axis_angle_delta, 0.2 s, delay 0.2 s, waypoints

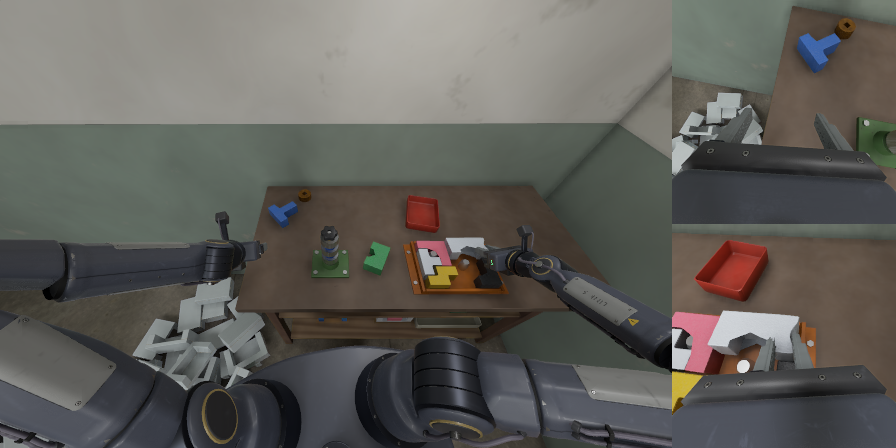R 382 -547 61, 74 -2 -67, 1 -100 4, 23. L 472 178 117, 64 -3 -77, -5 -100 0, 90. Camera 47 -14 700, 63 -10 -77, -17 -99 0

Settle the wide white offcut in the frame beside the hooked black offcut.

right position: 0.0 -0.2 -1.4; rotation: -0.71 0.37 -0.60 0.1; gripper: 2.2
left position: 0.0 0.0 0.0; rotation: -0.70 0.40 -0.59 0.3
